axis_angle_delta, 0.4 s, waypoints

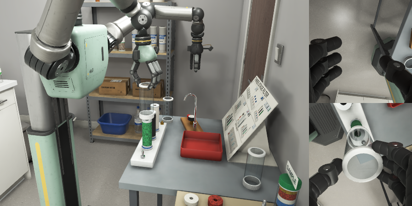R 359 -56 1163, 7 -2 -100, 95 -31 7, 49, tips 0 -31 144, 23 24 146, 0 35 147, -23 29 146. L 524 548 1102, 0 -1 -100, 11 -99 1, 52, tips 0 36 145, 23 -33 147, 0 -34 146, -23 -34 146. Base. Camera 572 -973 1429, -18 92 -34, 98 19 0

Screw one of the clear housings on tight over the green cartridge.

right position: 0.1 0.2 -7.6; rotation: -0.04 0.63 -0.78 0.9; gripper: 3.4; thumb: 0.0 2.6 -0.8; index: 0.0 -0.7 -0.1; middle: 0.0 -2.2 -0.5; ring: 0.0 -1.5 -0.4
left position: -0.1 0.0 0.0; gripper: 5.2; thumb: 0.0 0.1 0.0; index: 0.0 0.0 0.0; middle: 0.0 0.0 0.0; ring: 0.0 0.0 0.0
base: 0.0 0.0 0.0
